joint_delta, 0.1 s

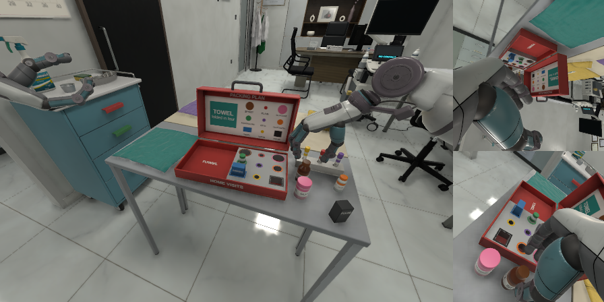R joints 111 73 -65 111 107 -68 -30, 665 -310 115, 0 0 -100, 42 91 0, 53, tips 21 20 153, 30 95 154, 6 94 154. L joints 101 73 -47 99 -36 59 -20, 779 318 337, 62 -73 27, 31 55 77, 52, tips 21 -22 153, 30 -94 155, 6 -94 154. Torso joints 276. Base. Head -6 36. Camera 266 -9 440, 80 -9 -59, -11 -99 0

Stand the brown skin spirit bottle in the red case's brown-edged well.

R498500499500499501500494t500505500i500495500m500497500 L500500500500500500500501t500500500i500500500m500500500 B500500500
